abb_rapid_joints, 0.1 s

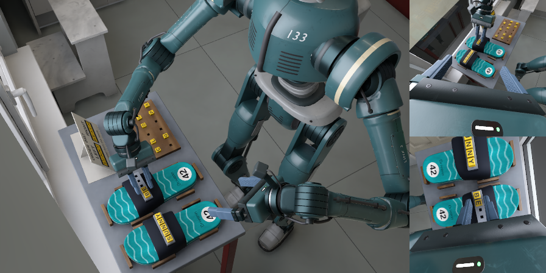R joints 44 17 -44 78 -121 82 -43, 529 -42 98, 8 46 -89, 99 -17 0, 27. L joints 23 52 -8 119 93 -77 131, 439 200 294, 31 -72 -62, -95 -19 -26, 110. Torso joints 466. Base. Camera 772 495 1179, -37 -43 -83, -77 64 1
T_ROB_R: MoveAbsJ [44.2,17.1,-44.2,78.4,-120.6,81.6,-42.6], vmax, fine, tool0;
T_ROB_R: g_MoveTo 27.2;
T_ROB_L: MoveAbsJ [23.3,52.3,-8.0,118.5,92.7,-76.9,131.0], vmax, fine, tool0;
T_ROB_L: g_MoveTo 110.0;
Set_torso [465.8];
Set_base [0.0,0.0,0.0];

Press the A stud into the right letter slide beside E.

T_ROB_R: MoveAbsJ [44.6,19.3,-43.3,82.5,-119.2,84.1,-40.6], vmax, fine, tool0;
T_ROB_L: MoveAbsJ [23.3,52.2,-8.0,118.6,92.6,-76.9,131.0], vmax, fine, tool0;
